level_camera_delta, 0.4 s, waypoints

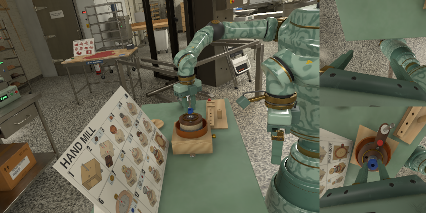R 71 420 864, 0 100 0, 89 0 46, 28. L 257 379 489, 0 100 0, 40 0 91, 108. Base. Camera 598, -6 41 91, 99 14 0

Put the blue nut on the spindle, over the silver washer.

R499513501500500500489 L500500500 B500500500
